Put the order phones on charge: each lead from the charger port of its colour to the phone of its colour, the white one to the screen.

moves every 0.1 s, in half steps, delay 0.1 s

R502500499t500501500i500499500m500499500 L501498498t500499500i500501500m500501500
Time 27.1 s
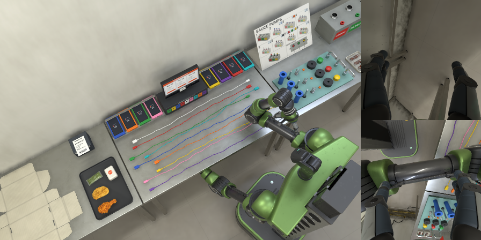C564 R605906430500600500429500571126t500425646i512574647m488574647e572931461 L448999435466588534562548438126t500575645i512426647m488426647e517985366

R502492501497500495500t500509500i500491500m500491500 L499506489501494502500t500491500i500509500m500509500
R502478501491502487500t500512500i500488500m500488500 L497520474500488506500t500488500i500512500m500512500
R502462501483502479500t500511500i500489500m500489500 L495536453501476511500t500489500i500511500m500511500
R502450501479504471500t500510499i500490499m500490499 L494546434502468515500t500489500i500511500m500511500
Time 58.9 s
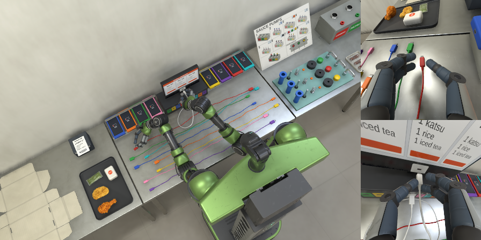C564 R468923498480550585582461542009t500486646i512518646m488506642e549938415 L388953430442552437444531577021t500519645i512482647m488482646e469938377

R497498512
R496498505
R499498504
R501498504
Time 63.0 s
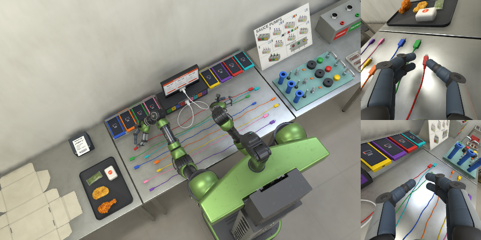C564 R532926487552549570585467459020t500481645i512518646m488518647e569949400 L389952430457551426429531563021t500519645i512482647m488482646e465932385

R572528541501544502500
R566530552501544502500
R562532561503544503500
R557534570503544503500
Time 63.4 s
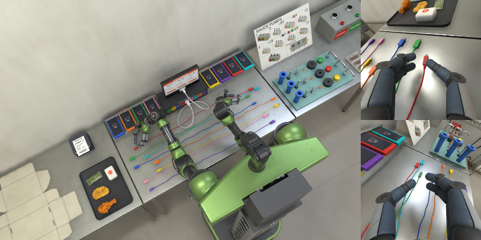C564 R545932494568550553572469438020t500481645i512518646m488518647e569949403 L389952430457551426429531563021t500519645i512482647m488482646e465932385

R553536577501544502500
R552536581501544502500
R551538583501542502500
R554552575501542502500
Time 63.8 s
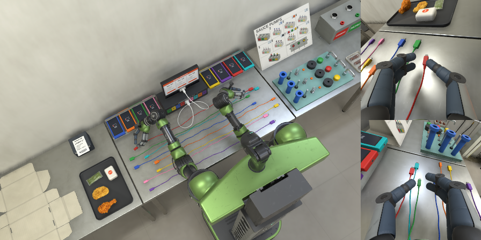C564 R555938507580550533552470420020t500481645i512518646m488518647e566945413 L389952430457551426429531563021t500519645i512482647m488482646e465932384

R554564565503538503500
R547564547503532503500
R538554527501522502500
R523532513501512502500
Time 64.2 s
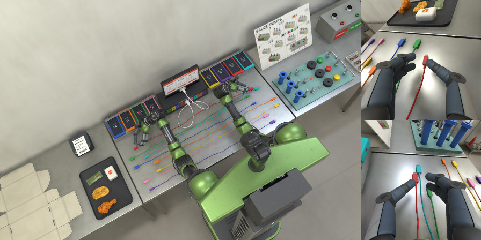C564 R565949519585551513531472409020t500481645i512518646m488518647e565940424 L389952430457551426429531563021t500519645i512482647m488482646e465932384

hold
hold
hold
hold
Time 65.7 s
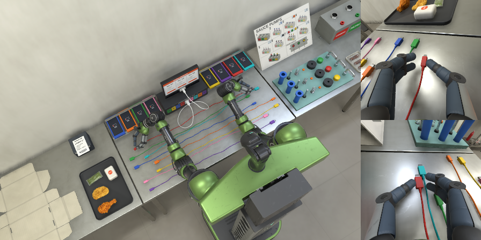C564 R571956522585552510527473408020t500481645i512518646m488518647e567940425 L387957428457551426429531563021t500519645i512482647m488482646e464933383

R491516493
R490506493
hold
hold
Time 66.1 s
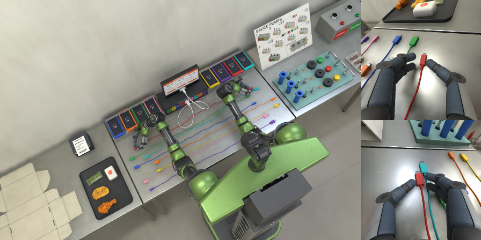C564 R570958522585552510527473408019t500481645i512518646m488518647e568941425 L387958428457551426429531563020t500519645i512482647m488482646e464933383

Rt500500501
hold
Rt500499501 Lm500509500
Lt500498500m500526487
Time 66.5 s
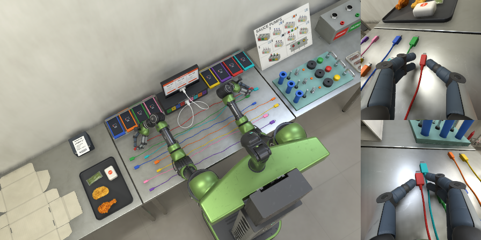C564 R570958521585552510528473408019t500482646i512518646m488518647e567941424 L387958428457551426429531563020t500519645i512482647m488482646e464933383

Lt500480495m500524487
Lm500518489
Lm500518486
Rt500498500 Lt500486496m500526482
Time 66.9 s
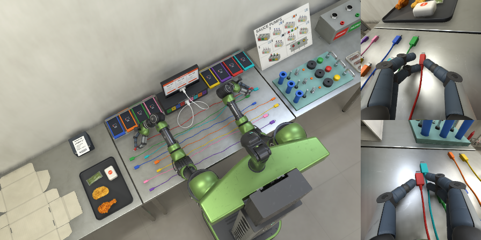C564 R570958521585552510528473408019t500482646i512518646m488518647e567941424 L387959428457551426429531563008t500512645i512482647m488493643e464933383

Lt500489496m500528481
Lt500488496m500527481
Lt500487495
hold
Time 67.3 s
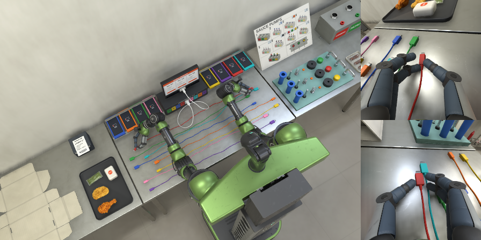C564 R570958521585552510527473408019t500481645i512518646m488518647e567941424 L387959428457551426429531563009t500513646i512482647m488493642e464933383

Rt500498501
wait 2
Rt500499500m500481493
Rt500511499m500474487
Rt500520495
Rm500476484
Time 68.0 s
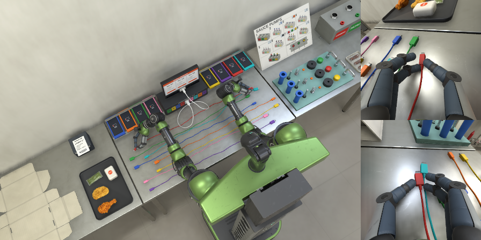C564 R570958521585552510527473408014t500481646i512518646m488509644e567941424 L387958428457551426429531563009t500513646i512482647m488493642e464933383

Rm500474483
Rt500515494m500472482
hold
hold
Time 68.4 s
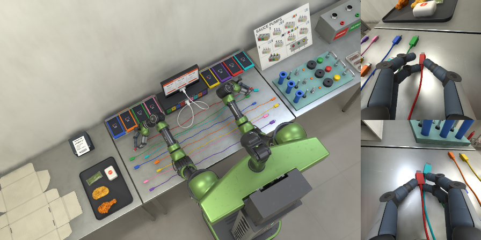C564 R569958521585552510528473408011t500485646i512518646m488510644e567941425 L387958428457551426429531563009t500513646i512482647m488493642e464933383

hold
R499480496500498500500 L504478501500502500500
R490456491500494500500 L508458502500508500500
R467432478500482500500 L521446508498520499500
R442420463500470500500 L534450512498530499500
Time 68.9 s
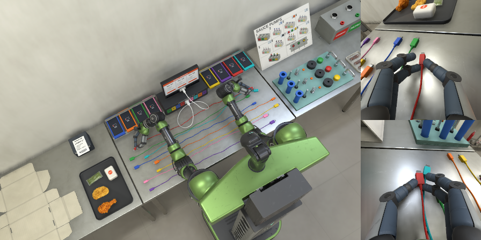C564 R569956521585552511529472408011t500485646i512518646m488510644e567941424 L387956428456551426430531564009t500513646i512482647m488493642e465933383

R425416448499462498500 L541454516498538499500
R423418441499458498500 L543456516498542501500
R422426437499458498500 L545458519496544501500
R422434437501456498500 L544460521496542499500
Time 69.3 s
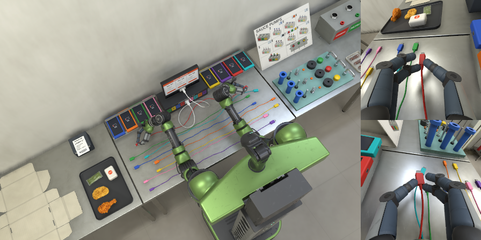C564 R557942514581551528547472416011t500485646i512518646m488510644e565943418 L393947431441551437445532577009t500513646i512482647m488493642e471938378

R420446438501458498500 L542464522496542499500
R418460444501458498500 L539466523498542499500
R417476449499458498500 L539468525498542499500
R414490453498456499500 L539468525498542499500
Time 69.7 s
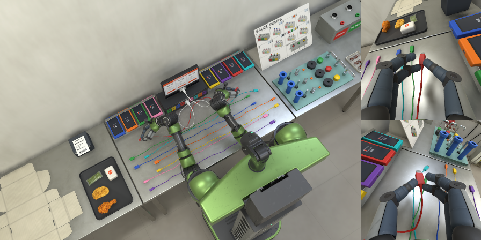C564 R542931504571550549567471432011t500485646i512518646m488510644e564945411 L400941436427550453467534588009t500513646i512482647m488493642e476942373

R413496455498456499500 L539468525498542499500
R412498457500456500500 L539468525498542499500
R412498457501456498500 L539468525498544499500
R412500459501456498500 L538470527496544499500
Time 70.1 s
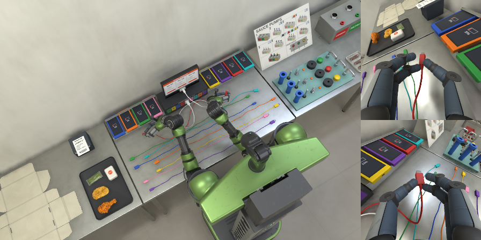C564 R526930496556550566583470452011t500485646i512518646m488510644e563947405 L407935441417550473491535593009t500513646i512482647m488493642e479944369

R412500459500456500500 L538470527496542499500
R412500459500456500500 L536470527498542499500
R414500457498456499500 L537468525498542499500
R414500459498456499500 L537468525498544499500
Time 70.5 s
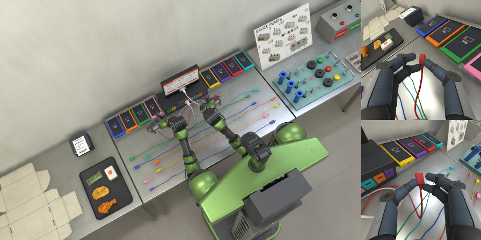C564 R510930490537550579592470476011t500485646i512518646m488510644e563948401 L413930447413550495516537591009t500513646i512482647m488493642e481946367

R414500459498456499500 L537468525498542499500
R413504463500456500500 L535470524498540499500
R410514466500456500500 L528474520498534499500
R406524471501456498500 L520480516498526499500
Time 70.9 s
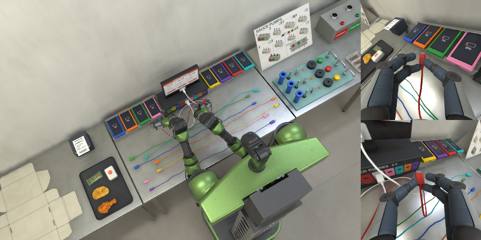C564 R494930483515550585595469502011t500485646i512518646m488510644e562948399 L420925452415550517539538584009t500513646i512482647m488493642e481946366

R405536477501456498500 L512488508500516500500
R405548484500458500500 L507494504
R419556500500466500500
R435558517500476500500
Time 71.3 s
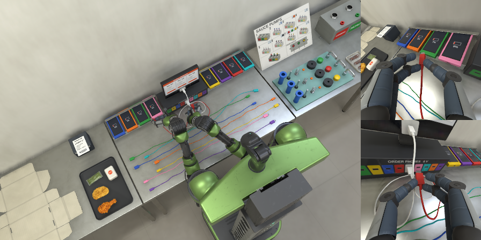C564 R476936479493550587591467526011t500485646i512518646m488510644e561947399 L422922454418550527549539578009t500513646i512482647m488493642e480946366

R456552529 L502498499
R472544532
R486528521498498501500
hold
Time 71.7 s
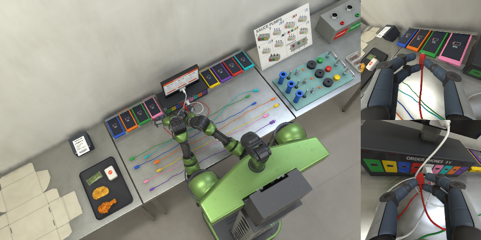C564 R466946483484550585587467535011t500485646i512518646m488510644e559946401 L422922454418550527549539578009t500513646i512482647m488493642e480946366

hold
hold
hold
R502498501
R500496506
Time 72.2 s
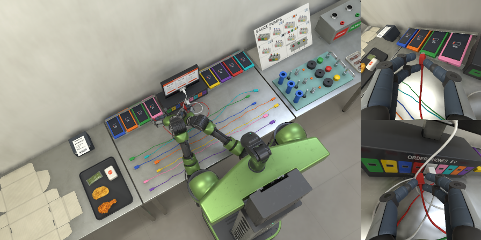C564 R465948484483550585587468536011t500485646i512518646m488510644e559946402 L422922454418550527549539578009t500513646i512482647m488493642e480946366

R498496514502500501500
R496496515
R495498511
R496498505
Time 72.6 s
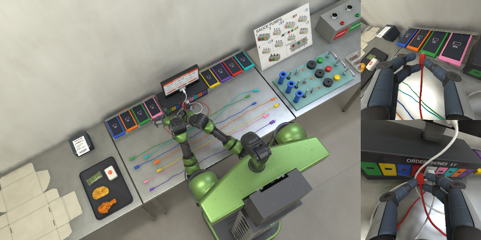C564 R465947487483550585588468536011t500485646i512518646m488510644e558946402 L422922454418550527549539578009t500513646i512482647m488493642e480946366

R497498503
R499498504
R501500504
R500500506
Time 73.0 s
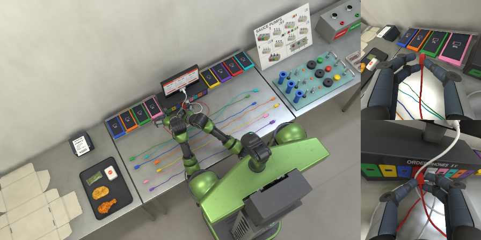C564 R464947487484550585587468536011t500485646i512518646m488510644e557945403 L422922454418550527549539578009t500513646i512482647m488493642e480946366

R498500508
hold
hold
hold
R497498512
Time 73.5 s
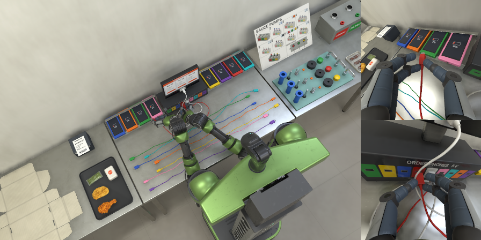C564 R464948487483550585587468536011t500485646i512518646m488510644e557945403 L422922454418550527549539578009t500513646i512482647m488493642e480946366

R495498517
R492498521
R492500523
hold
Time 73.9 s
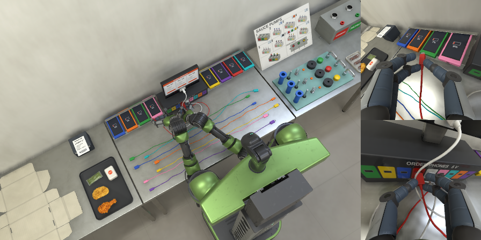C564 R464947488483550585587468536011t500486646i512518646m488510644e556945404 L422922454418550527549539578009t500513646i512482647m488493642e480946366

R495500517
hold
hold
R500500508t500497499m500495499
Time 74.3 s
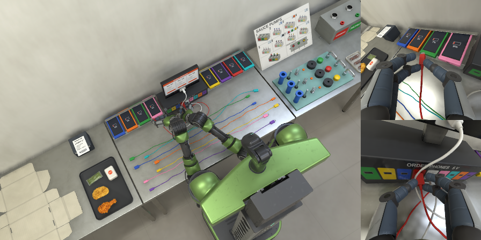C564 R463947489484550585588468536011t500485646i512518646m488510643e556944405 L422922454418550527549539578009t500513646i512482647m488493642e480946366

R502500501t500494499m500511504
R502500499m500513505
R503496497t500496500m500514506
R508478488t500499500m500508503
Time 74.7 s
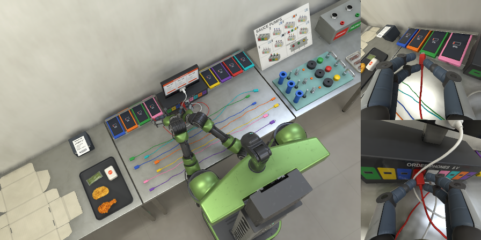C564 R463948489484550585588468536018t500481645i512518646m488515645e556945404 L422923455418550527549539578009t500513646i512482647m488493642e480946366

R518458480m500506502
R547442480500504500500t500501500
R575434484500510500500m500498499 L506496500
R598434492500514500500m500496498 L523490507500502500500
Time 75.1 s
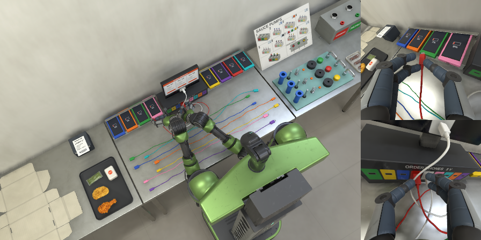C564 R466942487484550585588468536023t500480645i512518646m488522648e557945403 L422922454418550527549539578009t500513646i512482647m488493642e480946366

R608440499500516500500 L548480515500504500500
R616446510499518502500m500498499 L576468526500508500500
R618456517499520502500m500499500 L596464535500512500500
R620462523499520502500 L608468543500514500500
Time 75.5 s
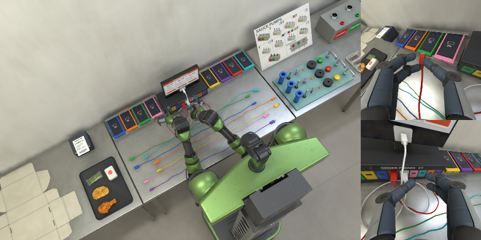C564 R484931486491550586591468528021t500480645i512518646m488519646e563948402 L429920457418550529551539577009t500513646i512482647m488493642e482945368

R621468528500520500500 L613478549500514500500
R620470530500520500500 L614488553500514500500
R620472530500520500500 L613494555500514500500
R620470530500522500500 L611498556500514500500
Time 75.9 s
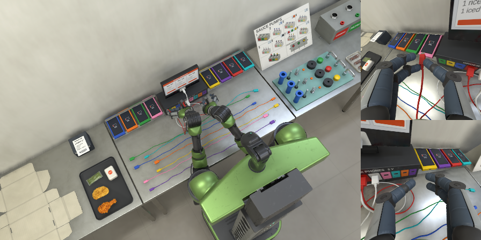C564 R506925491500550587594469517020t500480645i512518646m488518646e570949401 L449915465421550535557539572009t500513646i512482647m488493642e488943374

R620472530500522500500 L611500556500514500500
R620472530500520500500 L611498556500514500500
R620472530499520502500 L611498556500514500500
R619470529499520502500 L611498556500514500500
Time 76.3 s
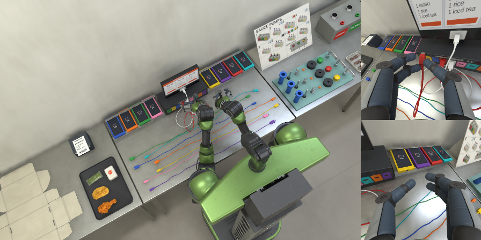C564 R528921496511550586595470506020t500480645i512518646m488518646e575950402 L468915476424550541563539567009t500513646i512482647m488493642e496940379

R619470529500522500500 L611500556500514500500
R618470531500520500500 L611498556501514498500
R618470531500520500500 L611498556501514498500
R619470529500520500500 L611498554500514500500
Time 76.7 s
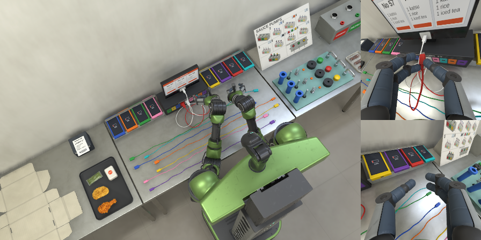C564 R549916502521551584595471494020t500480645i512518646m488518646e578950406 L488915486428550547568540562009t500513646i512482647m488493642e504936385

R619472529500522500500 L611500554500516500500
R619470529502522501500 L609500556502516501500
R619470529501520502500 L609502556502514499500
R619470529499520502500 L605514555501514498500
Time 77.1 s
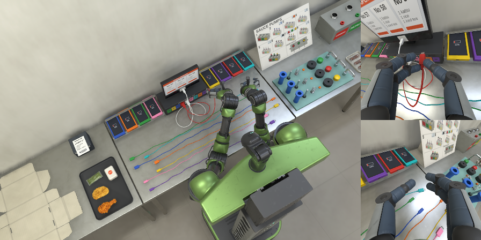C564 R571911507530551580594471483020t500480645i512518646m488518646e582948412 L508916497432550553573540556009t500513646i512482647m488494642e512930390

R619470529500520500500 L603528554501514498500
R617472529500520500500 L594550551500514500500
R613472528500520500500 L582568548500512500500
R595476523500516500500 L570584545500512500500
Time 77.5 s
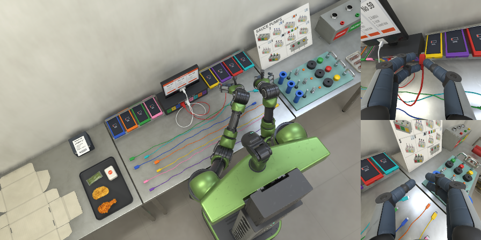C564 R592906513539552576592472472020t500480645i512518646m488518646e588946420 L527920507436550558577540550009t500513646i512482647m488494642e519924394

R572480518500512500500 L561590540501510498500
R541488509500508500500 L547578532502508499500
L533560522502506499500
L518534511
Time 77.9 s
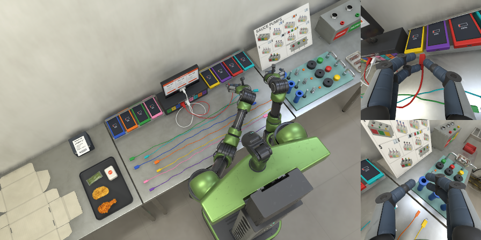C564 R607903517545552573589473464020t500480645i512518646m488518646e593943426 L539935515440550562580540546009t500513646i512482647m488494642e523920396

L507514504
hold
hold
hold
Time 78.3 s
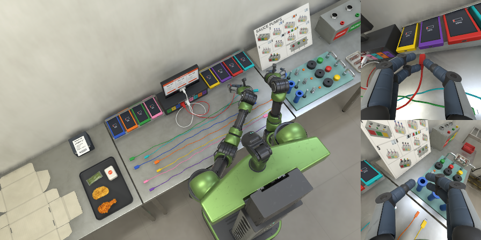C564 R607903517546552572589472464020t500480645i512518646m488518646e594943426 L541940517441550563581539544009t500513646i512482647m488494642e524920396

hold
hold
R497498495 L497496497
hold
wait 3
